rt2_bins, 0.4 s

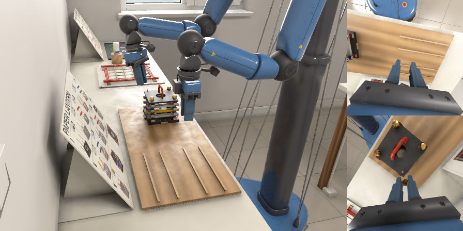R 536 -127 153, -17 16 -97, 66 75 0, 17. L 451 217 168, -1 0 -100, 0 100 0, 27. Base. Camera 721 1027 611, -24 -85 -47, -97 25 3

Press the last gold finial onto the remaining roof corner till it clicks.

0 112 137 126 129 129 120 228 128 128 128 128 128 128 183 128 128 128
